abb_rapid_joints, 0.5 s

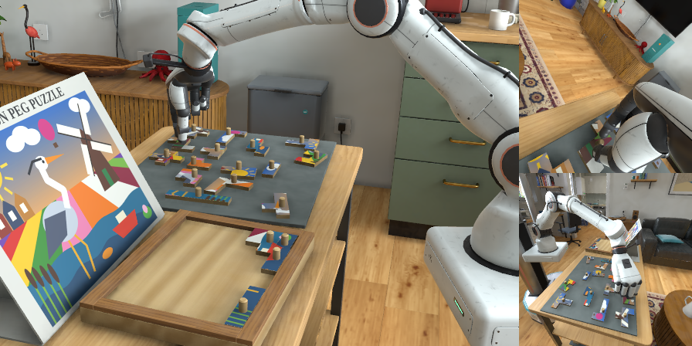R joints 37 48 62 -46 52 43, 670 -534 803, 0 0 -100, 26 -97 0, 4, tips 21 48 177, 22 85 178, 8 62 105, -14 57 93, -30 55 85. Torso joints 364. Base. Camera 555 983 1301, -5 -93 -37, -100 4 3
MoveAbsJ [36.6,47.6,61.7,-45.8,52.0,42.7], vmax, fine, tool0;
g_MoveTo 4.0;
Set_thumb [21.2,48.1,177.0];
Set_index [22.5,84.5,178.4];
Set_middle [8.5,62.3,105.0];
Set_ring [-13.7,57.0,93.3];
Set_little [-30.0,55.1,84.6];
Set_torso [363.8];
Set_base [0.0,0.0,0.0];

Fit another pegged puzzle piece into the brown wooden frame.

MoveAbsJ [36.6,47.7,61.9,-45.9,51.7,43.0], vmax, fine, tool0;
g_MoveTo 0.0;
Set_thumb [21.2,54.1,177.0];
Set_index [22.5,78.6,178.4];
Set_middle [8.3,62.3,104.5];
Set_ring [-13.7,57.3,93.0];
Set_little [-30.3,55.1,84.1];
